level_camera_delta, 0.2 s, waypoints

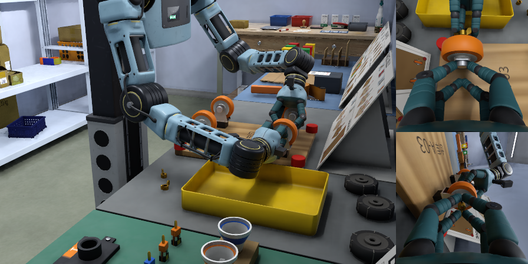R 203 386 1037, 46 9 88, 16 -99 2, 0, tips 18 -7 130, 19 7 130, -19 7 131, -19 -8 131. L 244 398 1120, -24 77 -60, -93 0 37, 14, tips 18 15 130, 19 -15 131, -19 -4 130, -19 5 130. Base. Camera 1316, 0 34 94, 100 1 0

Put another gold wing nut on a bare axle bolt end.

R503501508500500500500t500501500i500497499m500494498r500506498 L499500498500500500486t500470483i500542469m500538465r500462465 B500500500
